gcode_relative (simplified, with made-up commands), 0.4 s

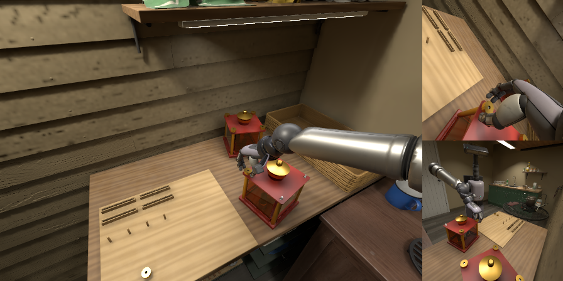R 548 -127 154, -2 -1 -100, 85 53 -2, 29, tips 11 18 105, 21 60 106, 6 61 105, -8 34 50. Base. Camera 138 -5 593, 79 -2 -61, -2 -100 0

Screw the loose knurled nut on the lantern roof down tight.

G91 G1 X-0.3 Y-0.7 Z0.6 A-0.1 B-0.1 C42.1 S31.9
M100 (index) -1.0 -0.3 0.1
M100 (ring) 0.0 -0.1 2.9
